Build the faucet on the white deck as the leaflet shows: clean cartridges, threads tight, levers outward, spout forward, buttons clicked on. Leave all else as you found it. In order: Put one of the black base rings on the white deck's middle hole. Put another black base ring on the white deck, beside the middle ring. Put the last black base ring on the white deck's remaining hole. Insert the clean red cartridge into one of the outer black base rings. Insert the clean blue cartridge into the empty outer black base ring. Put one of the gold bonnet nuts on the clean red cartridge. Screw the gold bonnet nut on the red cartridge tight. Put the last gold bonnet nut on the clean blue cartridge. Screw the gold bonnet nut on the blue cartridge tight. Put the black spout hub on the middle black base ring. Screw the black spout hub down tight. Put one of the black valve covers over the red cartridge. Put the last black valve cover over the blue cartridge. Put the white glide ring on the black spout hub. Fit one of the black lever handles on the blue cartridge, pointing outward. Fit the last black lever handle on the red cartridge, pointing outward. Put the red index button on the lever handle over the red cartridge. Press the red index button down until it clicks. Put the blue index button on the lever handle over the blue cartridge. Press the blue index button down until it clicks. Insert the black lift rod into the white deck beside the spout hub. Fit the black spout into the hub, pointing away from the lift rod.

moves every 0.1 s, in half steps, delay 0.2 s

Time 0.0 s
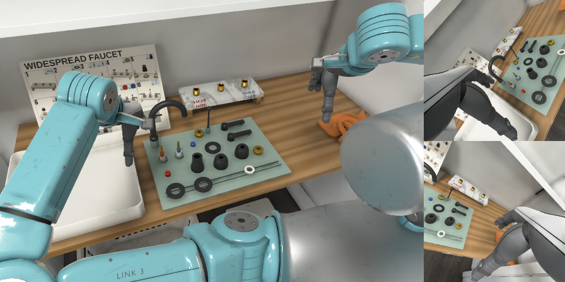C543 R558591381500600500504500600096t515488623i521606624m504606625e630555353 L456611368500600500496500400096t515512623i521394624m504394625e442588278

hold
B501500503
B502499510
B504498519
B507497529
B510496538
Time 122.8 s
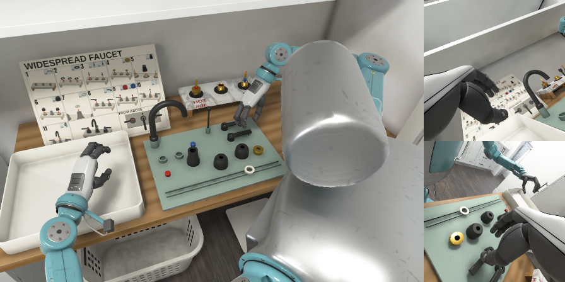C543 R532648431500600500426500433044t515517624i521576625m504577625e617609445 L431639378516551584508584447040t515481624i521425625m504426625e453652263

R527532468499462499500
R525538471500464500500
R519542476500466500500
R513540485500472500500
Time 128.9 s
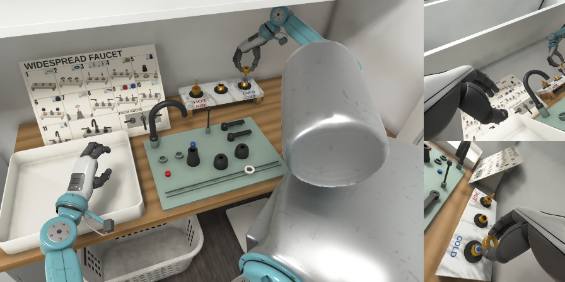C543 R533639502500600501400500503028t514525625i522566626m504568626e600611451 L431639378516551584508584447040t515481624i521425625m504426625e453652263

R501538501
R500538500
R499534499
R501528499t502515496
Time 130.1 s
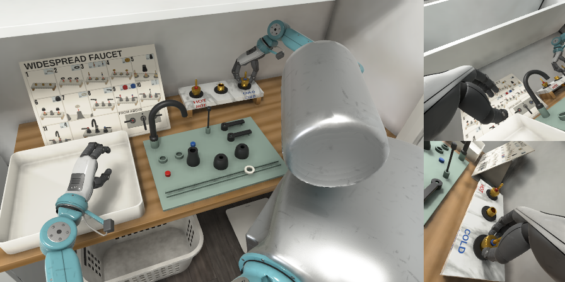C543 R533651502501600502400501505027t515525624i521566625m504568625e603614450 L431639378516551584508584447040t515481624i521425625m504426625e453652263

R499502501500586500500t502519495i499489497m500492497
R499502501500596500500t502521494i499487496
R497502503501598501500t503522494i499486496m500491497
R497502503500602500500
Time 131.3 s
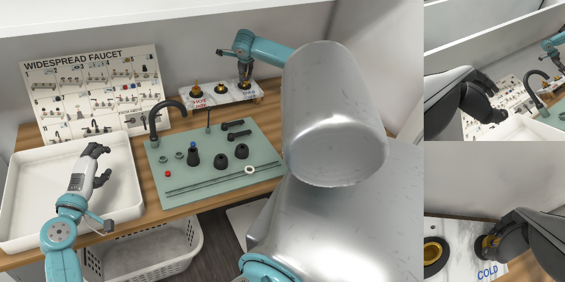C543 R533651504500600499546500589027t516525624i521566625m504568625e589616452 L431639378516552584508584447040t515481624i521425625m504426625e453652263

hold
Rt500520494i499488496m501492497
R500502500t500511497i499493498m500496498
R500502500500498500500t500501500i500499500m500499500
R500502497501490501500t500499500i500501500m500501500
R500502497501478501500t500499500i500501500m500501500
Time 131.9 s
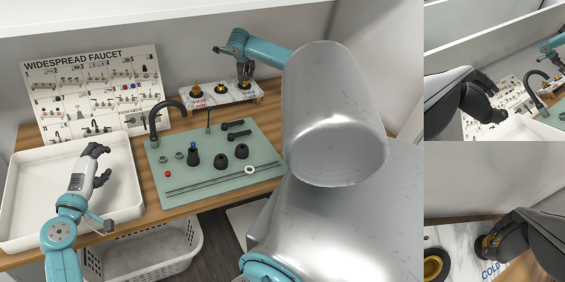C543 R533651504501600499556501583027t515525624i521566625m504568625e584617452 L431639378516551584508584447040t515481624i521425625m504426625e453652263

R500504497501454501500t500498500i500501500m500502500
R500504497501418501500t500497500i500502500m500503500
R501500496500394500500t500494500i500507500m500505500e598476486
R501498496499384501500t500497500
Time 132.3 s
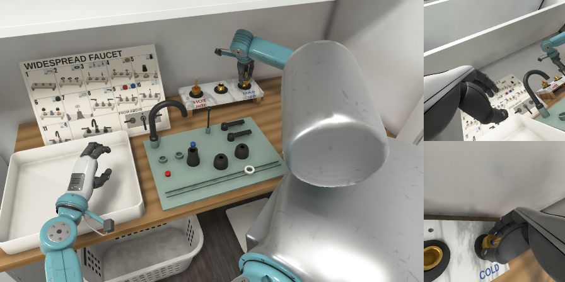C543 R533652503500600500540500592032t516523624i521569626m504570626e589617452 L431639378516551584508584447040t515481624i521425625m504426625e453652263

R501498496499384501500i500503500m500502500
R503500497499390501500
R503498500500396503500t499500500
R503498503500400503500
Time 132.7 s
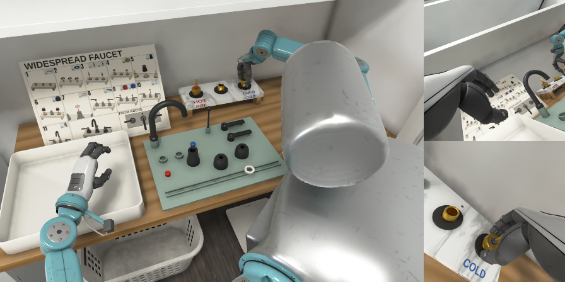C543 R533652502501600500462501593041t516519624i521575626m504575626e608613449 L431639377516551584508584447040t515481624i521425625m504426625e453652263

R503498503501402501500
R501498501500400500500
R501500501500396500500
R501500501500400500500
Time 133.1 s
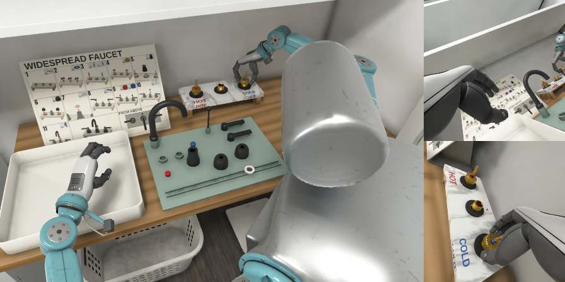C543 R534652502501600500410501543041t515519624i521575626m504575626e610612448 L431639378516551584508584447040t515481624i521425625m504426625e453652263

R500500500500414500500
R500500500500426500500
R501500499501452499500
R501500499501480499500
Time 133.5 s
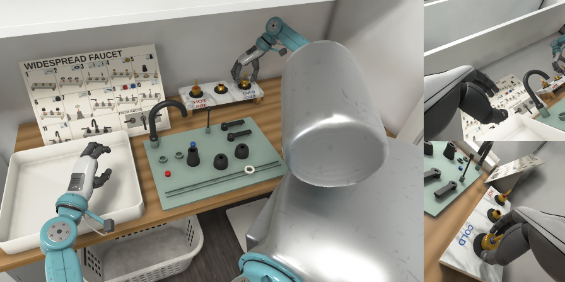C543 R534652503500600500403500476041t515519624i521574626m504575626e592615452 L431639378516552584508584447040t515481624i521425625m504426625e453652263

hold
hold
Rt500502500i500497500m500497500
Rt500505500i500494500m500494500
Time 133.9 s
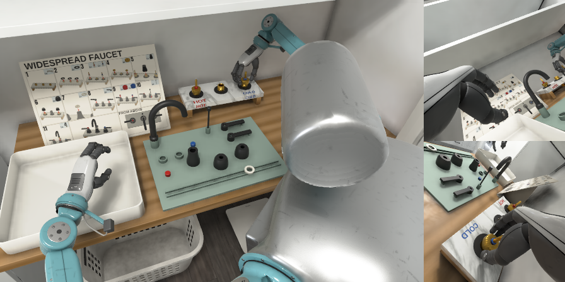C543 R534652502499600500410499456041t515519624i521574626m504575626e581612453 L431638378516552584508584447040t515481624i521425625m504426625e453652263

R500500500i500494500
Rt500504500i500493500m500494500
Rt500504500i500498499m500494499
Rt500502500i500497499m500498499
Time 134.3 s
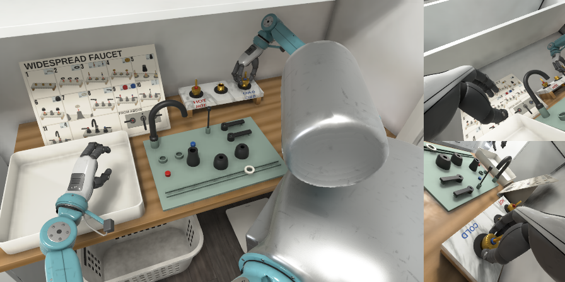C543 R534652502500600500410500456032t515523624i521570626m504570626e581612453 L431639378516551584508584447040t515481624i521425625m504426625e453652263

Rt501510498i500492498m500497499
Rt501516496i499488497m500495498
hold
R501500501500516500500t501516496i499487497m501493498
R500500500500538500500
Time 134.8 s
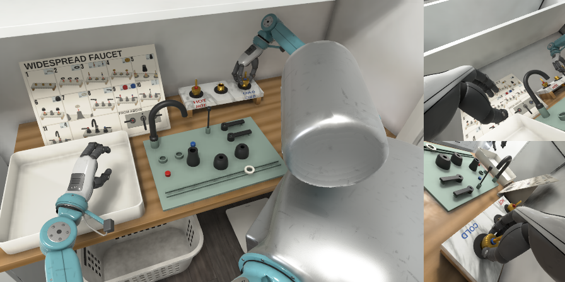C543 R534652502500600500410500456028t515525624i521567625m504568626e581613453 L431639378516551584508584447040t515481624i521425625m504426625e453652263

R500500500500566500500t502517495i499486496e602510490
R499500501500588500500t502520494i499485495m500492497
R500500500500598500500t502522494i499484495m500491497
R500500500500598503500
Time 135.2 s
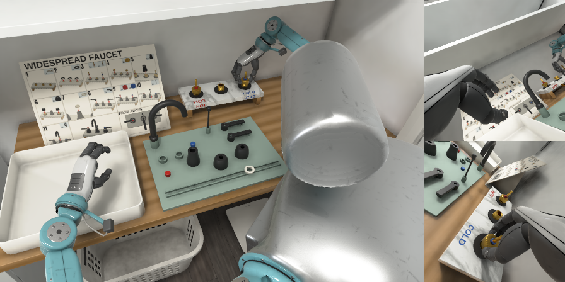C543 R534652502501600500401501488027t515525624i521567626m504568626e594615452 L431639378516551584508584447040t515481624i521425625m504426625e453652263

R500500500500596503500
R497500500501596501500
R497502500500598500500
R499502501500604500500
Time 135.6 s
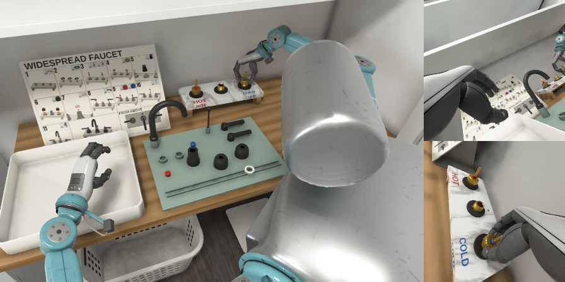C543 R533652502501600500416501555027t515525624i521567626m504568626e610612448 L431639378516551584508584447040t515481624i521425625m504426625e453652263

R499502501500610500500
R499500501501614501500e433514520
R499500501500616500500
R499500501501610499500
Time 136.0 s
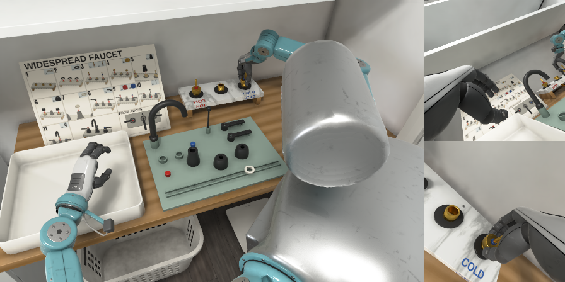C543 R533652503500600499477501597027t514525624i521567626m504568626e607614449 L431639378516552584508584447040t515481624i521425625m504426625e453652263

R499500501501600499500
R499500501501568499500
R499500499499532499500
R499500499499508499500
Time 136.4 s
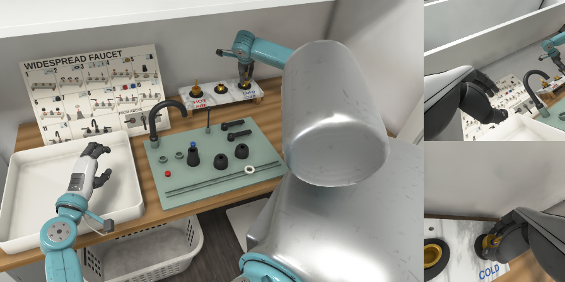C543 R533652503499600500549500587027t514525624i521566625m504568626e589617452 L431639378516552584508584447040t515481624i521425625m504426625e453652263

hold
Rt504520494i499486496m501492497
Rt502509498i500494499m500497499
R499500499500498500500t500499500i500501500m499500500e504492501
R499500499500488500500m500501500
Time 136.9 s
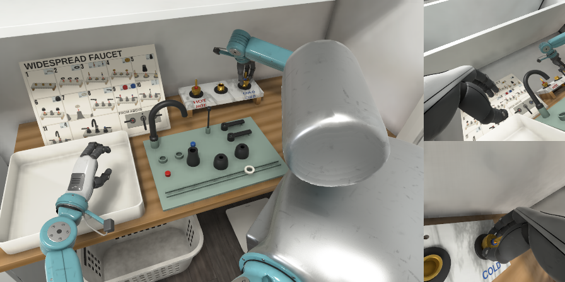C543 R533652503500600500555500583027t514525624i521566625m504568626e584618452 L431639378516552584508584447040t515481624i521425625m504426625e453652263

R499500499500474500500t500498500i500501500m500501500
R499500499500442500500t500498500i500501500m501502500
R500500500500408500500t500496500i500503500m500503500
R503500497500388500500t500496500i500506499m501505499
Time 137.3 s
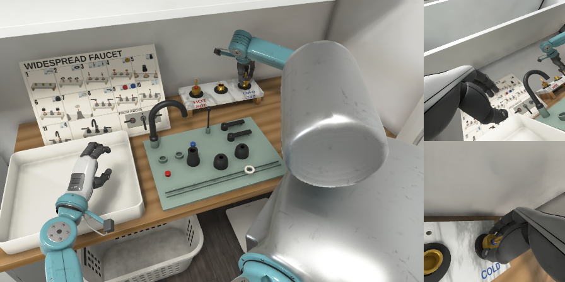C543 R533652503500600500547500588031t514523624i521569626m503570626e587616452 L431639378516551584508584447040t515481624i521425625m504426625e453652263

R503500497499384501500t501497500i500505499m500504499
R503500497499388501500
R501498499499394501500
R503498500499398501500
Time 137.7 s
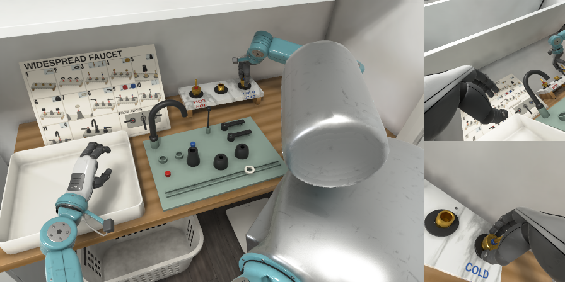C543 R533652503501600500476500597040t514520624i522574625m504575625e605614449 L431638377516551584508584447040t515481624i521425625m504426625e453652263

R504500501500400503500m500499500
R504500501501400501500i500499500
R501500501501398501500e446510519
R501500501500396500500
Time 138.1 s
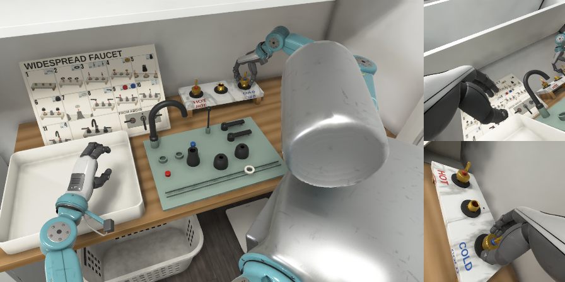C543 R533652502501600499416501554041t515519624i522575625m504575625e611613447 L431639377516551584508584447040t515481624i521425625m504426625e453652263

R501500501500404500500
R500502500500418500500
R501500499501434499500
R501500499501460499500
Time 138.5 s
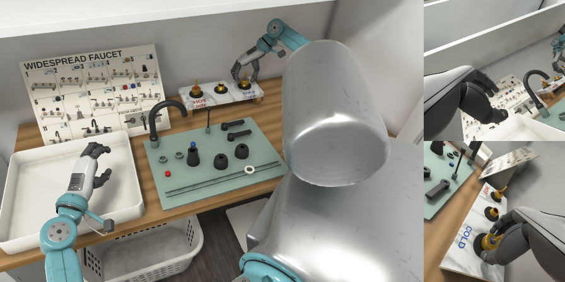C543 R534652503500600500401500485041t515519624i522574625m504574625e595615452 L431639378516552584508584447040t515481624i521425625m504426625e453652263

R501500499
hold
hold
Rt500503500i500498500m500497500
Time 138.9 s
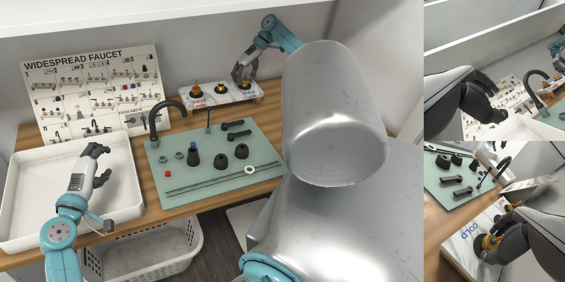C543 R534652502499600500411499455041t515519624i522574625m504574625e581612453 L431639378516552584508584447040t515481624i521425625m504426625e453652263

Rt500505500i500496500m500495500
hold
Rt500504500i500497500m500495500
Rt500504500i500496500m500495500
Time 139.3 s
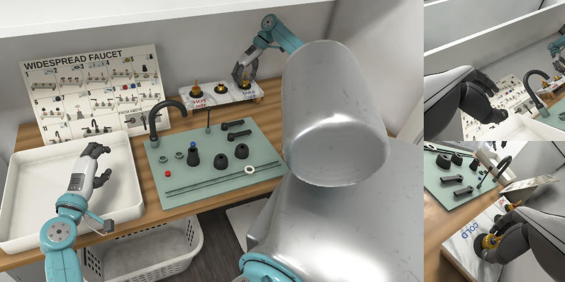C543 R534652502500600500410500456034t515522624i521571625m504571625e581612453 L431639378516551584508584447040t515481624i521425625m504426625e453652263

Rt500499500m500501500
Rt500501500i500501501m500499500
Rt501510498i499496499m500496499
Rt502517496i499492498m500493498
Rt501510498i499495499m500496499
R500500500500504500500t501511497i500494498m501495498
R499500501500522500500t501513497i500492498m501494498
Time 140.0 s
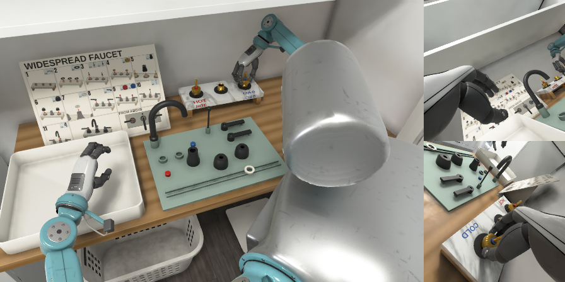C543 R534652502500600500410500456028t515525624i521569625m503569625e581612453 L431639378516551584508584447040t515481624i521425625m504426625e453652263

R499500501500546500500t501514497
R500500500500572500500t500516496i499492498m500494498e608510488
R499500499500592500500t501519494i499489497m500493497
R497500500499598501500t501521494i499488497m500492497
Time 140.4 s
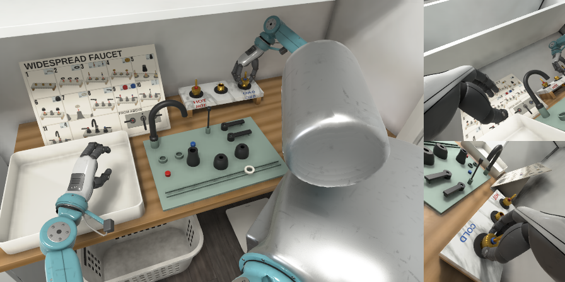C543 R534652503501600500403501477028t516525624i522568625m504569625e589615452 L431639377516551584508584447040t515481624i521425625m504426625e453652263

R497500500500598503500t501520494
R497500500501596501500
R497500500501596501500
R497500503499598501500
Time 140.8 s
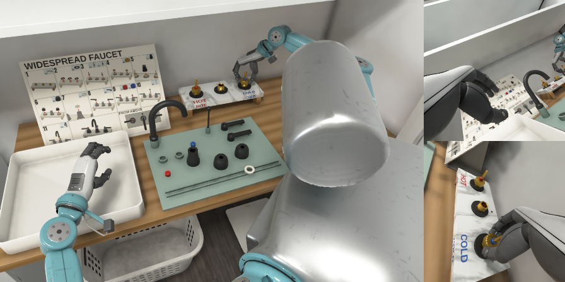C543 R533652502501600500411501545027t515526624i522568625m504569625e609613448 L431638377516551584508584447040t515481624i521425625m504426625e453652263

R497500503499606501500
R497500503500612500500e447510518
R499500504501616501500
R499500504501616501500
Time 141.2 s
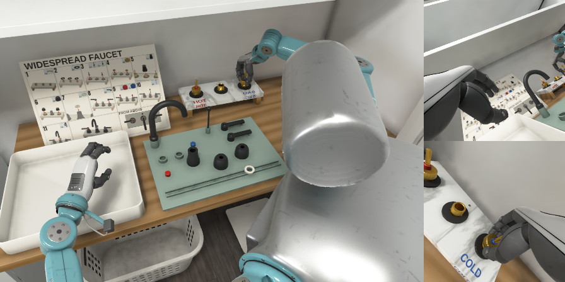C543 R533652502500600499463501593027t515526624i522568625m504569625e609613448 L431639378516552584508584447040t515481624i521425625m504426625e453652263

R499500504500608500500
R500498503500592497500
R501498501500556497500
R500500500500522500500
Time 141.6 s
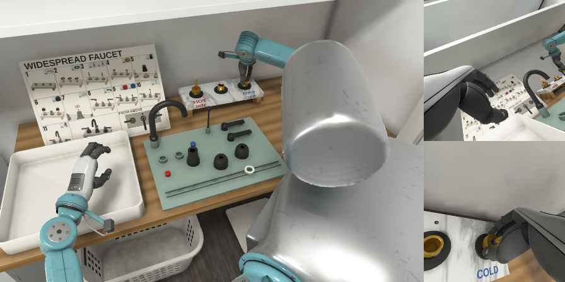C543 R533652503499600500540500592027t514526624i522567625m504569625e592616452 L431639378516552584508584447040t515481624i521425625m504426625e453652263

Rt503517496i499491498m501492498
Rt503513497i499493498m501493498
Rt502510498i499495499m500495499
Rt500504499i500498499m500498499
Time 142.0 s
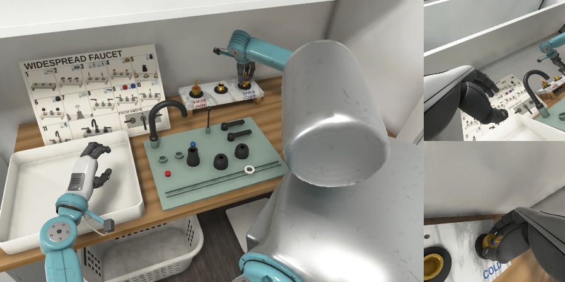C543 R533652503500600500555500583028t514526624i522568625m504569625e585617452 L431638378516552584508584447040t515481624i521425625m504426625e453652263

R500500500500496500500t499500500i501500500m500501500
R500500500500484500500t500499500i500501500m500501500
R500500500500466500500t500499500i500502500m500502500
R499500499499432499500t500498500i500502500m500502500e565486495
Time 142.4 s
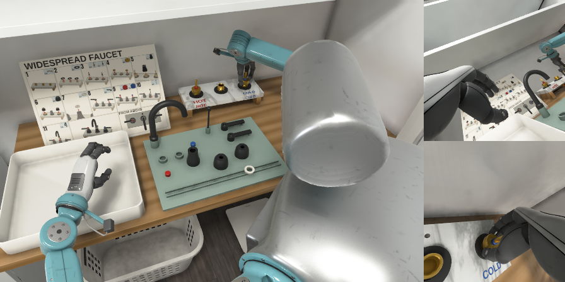C543 R533652503500600500553500585030t514524624i522569625m504570625e585617452 L431639378516551584508584447040t515481624i521425625m504426625e453652263

R500500497499402499500t500496500i500504500m500504500
R503500497499386501500t500496500
R504500496499382501500t501497500i499503500
R503498497499388501500
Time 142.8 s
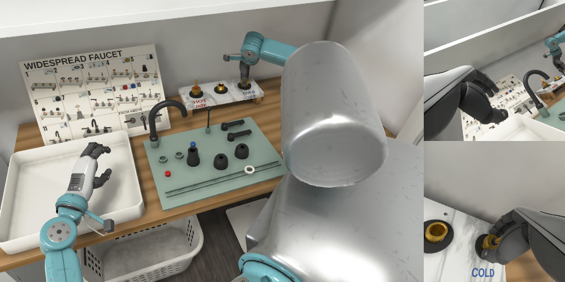C543 R533653503501600500501500600037t514521624i522572625m504573625e597615451 L431639378516551584508584447040t515481624i521425625m504426625e453652263

R501498499500394503500
R501498499500398503500
R503498500500400503500
R503500503500402500500
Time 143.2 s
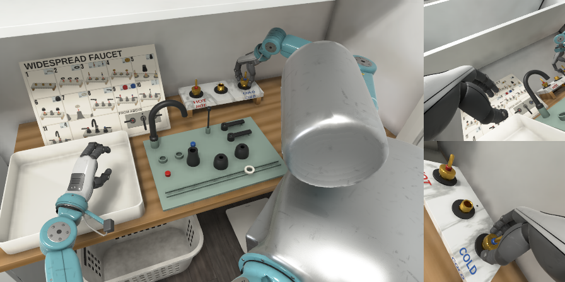C543 R533653502501600500429501571040t515519624i521574625m504575626e611612447 L431639378516551584508584447040t515481624i521425625m504426625e453652263

R501500501500400500500
R501500501500400500500e416506523
R501500501501410501500
R501498501501422501500
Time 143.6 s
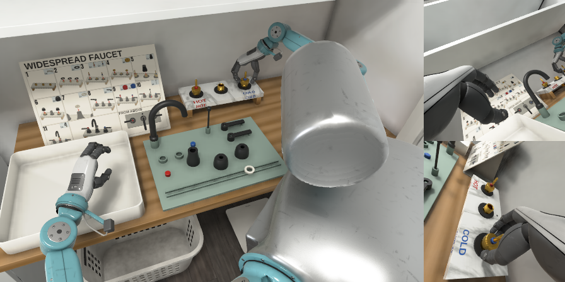C543 R534652502501600499400501507040t515519624i521574625m504575626e605614450 L431639378516552584508584447040t515481624i521425625m504426625e453652263

R501502499500438500500
R501500499501466499500
hold
hold
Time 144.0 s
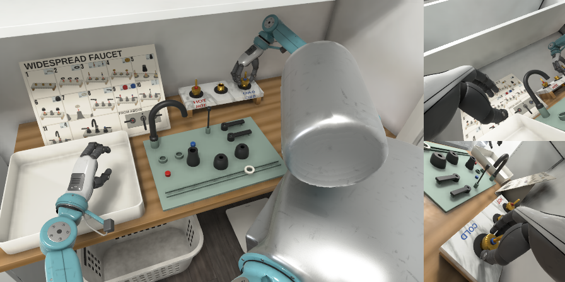C543 R534652502499600500410499457040t515519624i521574625m504575626e584613453 L431639378516552584508584447040t515481624i521425625m504426625e453652263

hold
hold
Rt500502500i500499500m500498500
Rt500506500i500496500m500494500
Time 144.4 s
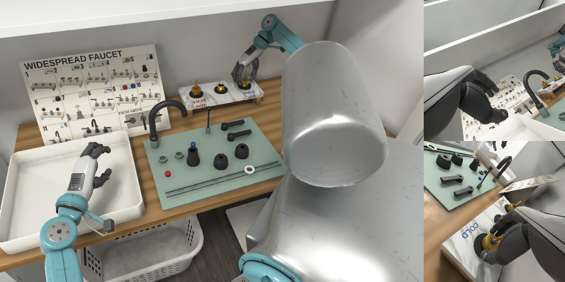C543 R534652502500600500410500456040t515519624i521574625m504575626e582612453 L431639378516552584508584447040t515481624i521425625m504426625e453652263

hold
Rt500505500i500496500m500494500
Rt500504500i500496500m500499500
Rt500499500i500496500
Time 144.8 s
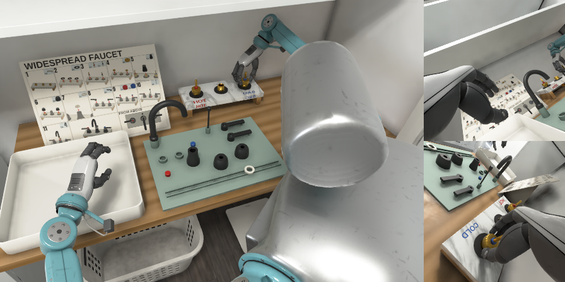C543 R534652503500600500410500456031t515524624i521571625m504570626e582612453 L431639378516551584508584447040t515481624i521425625m504426625e453652263

Rt500506499m501496499
Rt501514497i500493498m501493498
Rt501516496i500491498m500493498
R500502500500516500500t501516496i500490498m500492498
R499502501500538500500
R499502501500566500500t501517495i499490497
R499502501500586500500t502519494i499489496m500492497
